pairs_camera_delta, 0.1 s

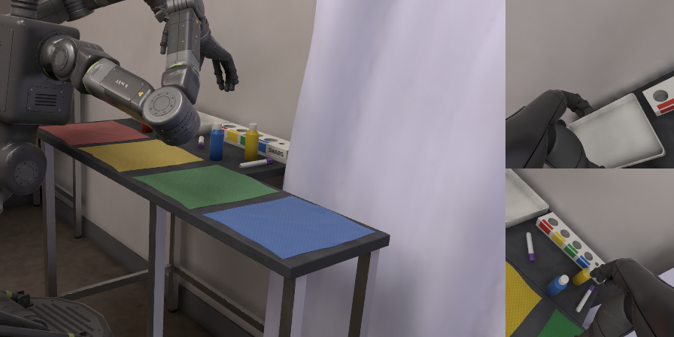R -113 -204 1510, -7 96 28, 64 -17 75, 96, tips 15 -12 123, 21 106 124, 4 106 125, -13 107 122, -28 104 102. L -235 -363 1830, -7 96 28, -64 17 -75, 85, tips 15 4 124, 24 -94 126, 6 -98 125, -10 -40 66, -21 -39 60. Base. Camera 445, 7 -96 -28

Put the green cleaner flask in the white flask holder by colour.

R: position x=+0 y=+0 z=+0 | L: position x=-6 y=+23 z=-6 rotation rx=-0.1 ry=+1.4 rz=+0.5 grip=-16 thumb thumb_x=+0 thumb_y=-9 thumb_z=+0 index index_x=+0 index_y=+6 index_z=-1 middle middle_x=+0 middle_y=+8 middle_z=+0 ring ring_x=+0 ring_y=+0 ring_z=+0 little little_x=+0 little_y=+0 little_z=+0
